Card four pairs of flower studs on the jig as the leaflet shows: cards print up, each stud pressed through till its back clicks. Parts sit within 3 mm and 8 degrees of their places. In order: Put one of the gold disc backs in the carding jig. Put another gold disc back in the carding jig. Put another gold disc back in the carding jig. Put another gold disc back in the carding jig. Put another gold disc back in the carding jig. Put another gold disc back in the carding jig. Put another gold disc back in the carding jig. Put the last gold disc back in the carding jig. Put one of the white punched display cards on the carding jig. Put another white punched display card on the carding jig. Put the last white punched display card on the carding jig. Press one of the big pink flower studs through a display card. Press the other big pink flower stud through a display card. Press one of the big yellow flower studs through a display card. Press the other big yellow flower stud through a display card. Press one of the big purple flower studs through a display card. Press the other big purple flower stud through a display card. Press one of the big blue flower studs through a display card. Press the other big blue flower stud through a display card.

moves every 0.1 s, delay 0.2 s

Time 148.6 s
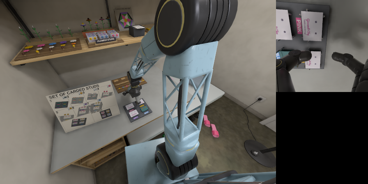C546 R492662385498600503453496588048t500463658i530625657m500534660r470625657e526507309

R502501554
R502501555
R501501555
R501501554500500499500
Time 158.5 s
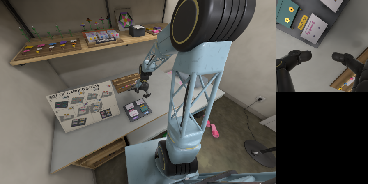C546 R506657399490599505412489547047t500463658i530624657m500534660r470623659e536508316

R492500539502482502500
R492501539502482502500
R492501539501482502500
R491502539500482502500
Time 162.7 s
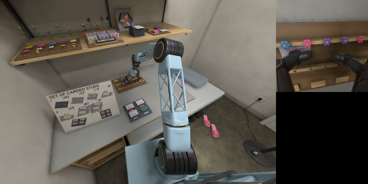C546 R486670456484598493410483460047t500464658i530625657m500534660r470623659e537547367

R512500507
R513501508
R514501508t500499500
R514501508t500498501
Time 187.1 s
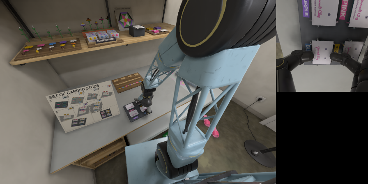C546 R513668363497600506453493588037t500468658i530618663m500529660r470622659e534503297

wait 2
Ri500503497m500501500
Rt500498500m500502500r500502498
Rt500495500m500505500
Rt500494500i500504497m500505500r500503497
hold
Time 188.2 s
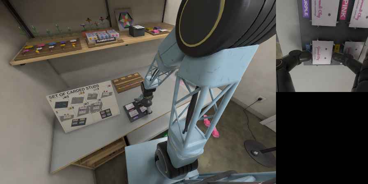C546 R513668363497600506453493588047t500464658i530620662m500534660r470622660e534503298

hold
Ri500503497
Ri500503497
hold
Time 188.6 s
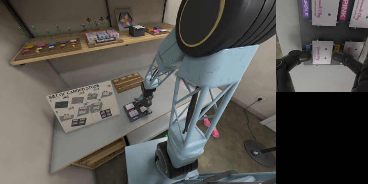C546 R513668363497600506453493588048t500463658i530621660m500535660r470622659e534503297

R500497500
R500492500
R499486503t500503500m500497500r500503497
R496481507t500506500m500493500
R489482517t500510500m500490500
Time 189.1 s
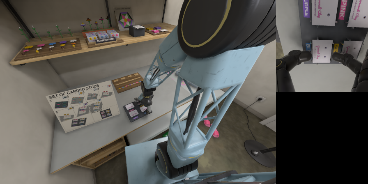C546 R513666363497600506453493588048t500463658i530621661m500535660r470622659e534502296

R482486528t500510500m500488500r500503497
R477492538t500501500m500499500
R475495542t500501499i500502498m500499499r500501499
R473497543500500499500t500498500i500504496m500499500r500504496
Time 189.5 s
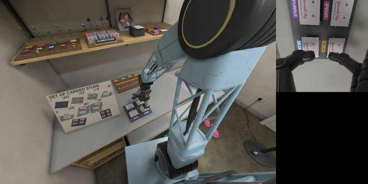C546 R507658375497600506453493588027t500473658i530620661m500523660r470621660e533503298

R473498544t500503500m500495500r500504496
R473498544500501500500t500504500
R474499543t500505500
R474500543t500504500
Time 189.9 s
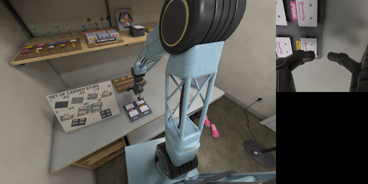C546 R497657391498600505453494588027t500472658i530620661m500522660r470620661e528506309

R473501544t500500499i500504496m500498500r500504496
R473502544t500499499i500502498m500498499r500502498
R473503544501501500500t500501500i500505495m500500501r500505496e480520530
R474503543t500501500i500505496m500499499r500504496e479521529
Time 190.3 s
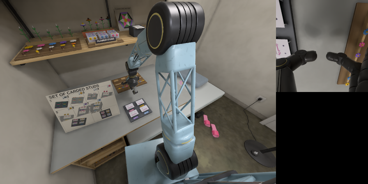C546 R485657410498600505454495589021t500476657i530619662m500520660r470620661e522513323

R474504541i500504497m500499500r500503497
R478505537i500506495m500501500r500504496
R481507531t500502501
R486510522501500500500r500505496
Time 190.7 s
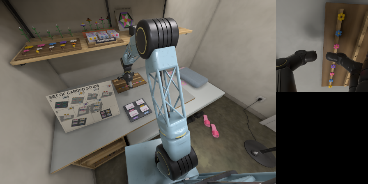C546 R473659430499600505455495589019t500476657i530622659m500519659r470618663e512525339

R493513511r500505496
R498512504r500505496
R500508501
R500505500r500502498
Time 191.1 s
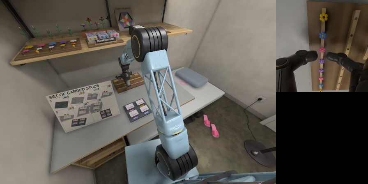C546 R469664437499600505455495589019t500478658i530624658m500520660r470623659e509531345

hold
Rr500502498
hold
Rr500503497
R500502500
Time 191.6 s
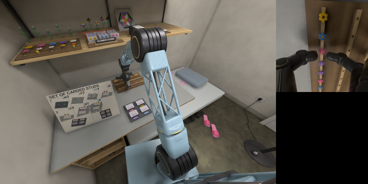C546 R469665437499600506455494589019t500478658i530624658m500520660r470622659e509531346

R499504501500500501500
R499506501
R500505501500500501500
R500503500
hold
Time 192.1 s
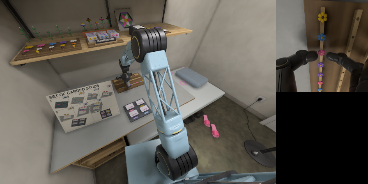C546 R469667437498600505455494589019t500478658i530624658m500520660r470622659e509532346

hold
Rt500502499m500499500r500502498
Rt500505499m500495500
hold
Rt500504500m500495500r500503497
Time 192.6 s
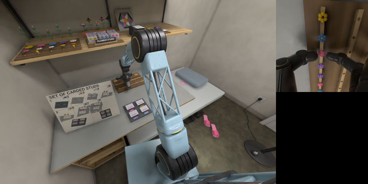C546 R469668437497600506455494589017t500479658i530624658m500519660r470621660e509532347

Rt500499500m500495500
Rt500499499m500499499
Rt500500499i500498502m500498499r500501499
Rt500502499i500496503m500498499r500499500
Ri500496504r500499501
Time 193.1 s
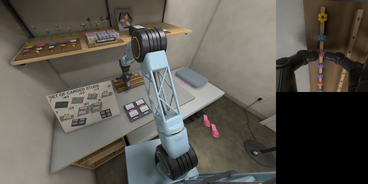C546 R469668437497600506455494589012t500480658i530624658m500515660r470621661e509532347

Ri500497503
Ri500495504r500501499
Ri500497502
R500498500i500499501
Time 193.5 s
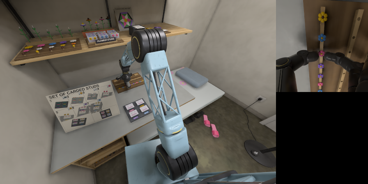C546 R469668437497600506455494589011t500480658i530620661m500515660r470618663e509532347

R500496500r500498501
R500494500
R500492500r500496502
R500491500
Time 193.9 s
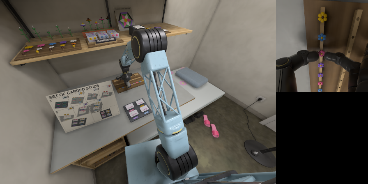C546 R469667437497600506455494589011t500481658i530616664m500515660r470617664e509532346

R500490500
R500489499
R501488497
R505490488
